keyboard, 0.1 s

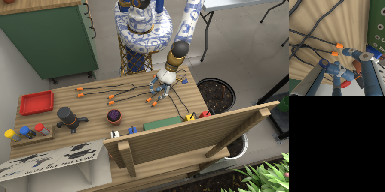R 72 757 479, -31 89 -33, -60 -46 -66, 36, tips 0 28 103, 21 12 146, -22 12 146. Base. Camera 818, 0 85 52, 100 0 0

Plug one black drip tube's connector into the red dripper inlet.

> f1 s1 e1
